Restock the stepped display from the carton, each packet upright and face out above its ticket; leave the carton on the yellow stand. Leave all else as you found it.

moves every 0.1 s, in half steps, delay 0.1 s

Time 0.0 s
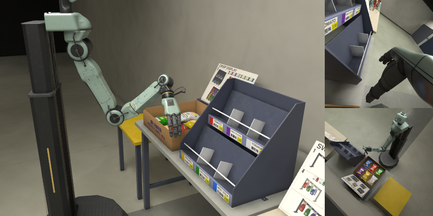C519 R516655611506600499515498401115t519487648i527625649m505626650r484626645e433648642

hold
B500500495
B500500483
B500500468
R499500497 B500500458
B500500453
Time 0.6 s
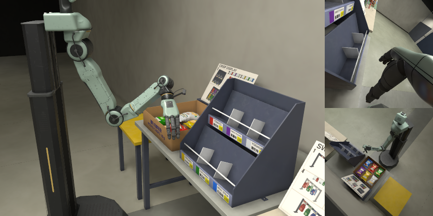C519 R514655601506600498509497400115t519487648i527625649m505626650r484626645e433648638

R499500497 B500500456
B500500466
B500500481
R501500503 B501500492
R501500504 B506500491
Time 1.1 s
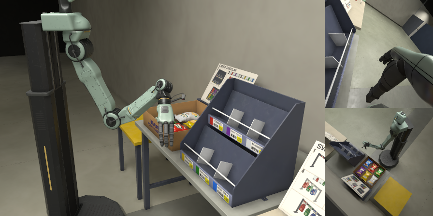C519 R508655584506600498496498400115t519487648i527625649m505626650r484626645e432648630

R501500503 B512500481
B518500471
R503502497 B523499462
B528499453
B532498447
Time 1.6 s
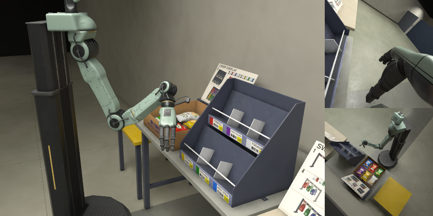C519 R510655566505600497484498401115t519487648i527625649m505626650r484626645e441648621

R500500498 B535498442
B537498440
B537498439
B537498438
R498500500 B536498440
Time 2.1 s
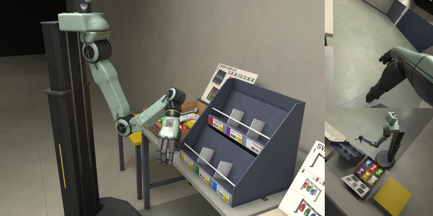C519 R510655536504600496464498407115t519487648i527625649m505626650r484626645e453648606

B534498444
B530498450
B526499458
B521499467
B516499474
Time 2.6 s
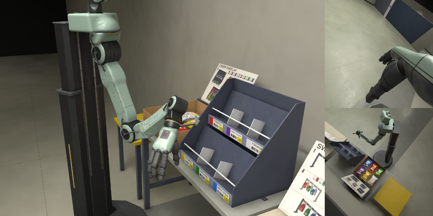C519 R504656507503600495445498416115t519487648i527625649m505626650r484626645e463648585

R500498502 B509499484
R503498503
R501498504
hold
hold
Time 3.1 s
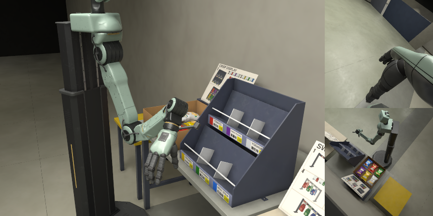C519 R503655503503600495443498418115t519487648i527625649m505626650r484626645e464648582

hold
B500500500 E503499
E522495
E551487
E580480
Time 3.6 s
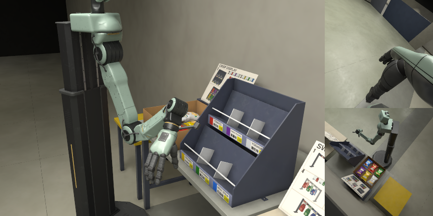C519 R503655503503600495443498418115t519487648i527625649m505626650r484626645e464648583

E593477
E585479
E557486
hold
hold
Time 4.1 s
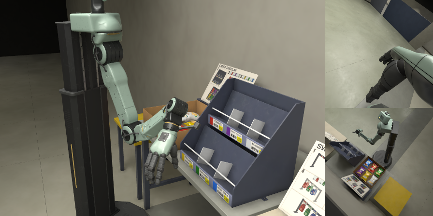C519 R503655503503600495443498418115t519487648i527625649m505626650r484626645e464648583

hold
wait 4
Rr500499500
Ri501500500m501500500r500479501
Ri503500500m502500500r500444487
Rm503500500r502426453
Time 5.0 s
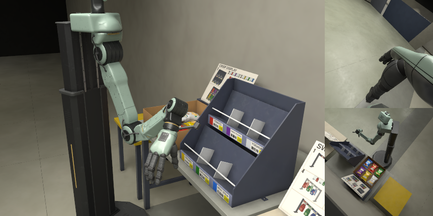C519 R503655503503600495443498418115t519487648i527625649m505626650r484622646e464648583

Rr503447440
Rr503477452
hold
Rr500499492
R501500502500498500500t500501500i500496501m500499500r500500495
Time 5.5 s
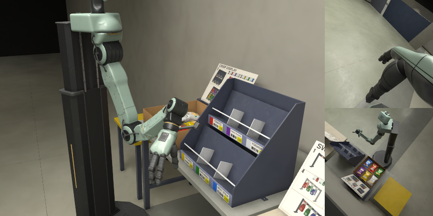C519 R503655503503600495443498418115t519487647i530625649m508626650r487548585e464648583

R511500515497480495500t500505501i500495501m500495500r500501496
R523498531494458490500
R533496548491444487500t500505501m500499500
R539494559489436485500t500501501m500498500
R541492568489432485500m500499500
